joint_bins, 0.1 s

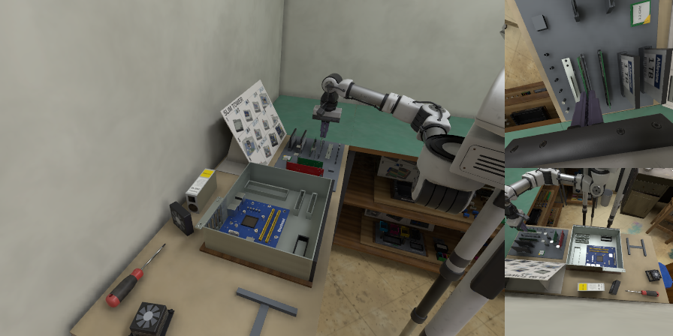R joints 76 93 -81 86 -89 99 -102, 716 -316 87, 1 -1 -100, 93 38 0, 2. Torso joints 559. Base. Camera 228 666 623, 56 -61 -56, -73 -68 0

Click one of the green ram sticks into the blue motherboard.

129 139 126 135 141 125 135 0 126 128 128 128
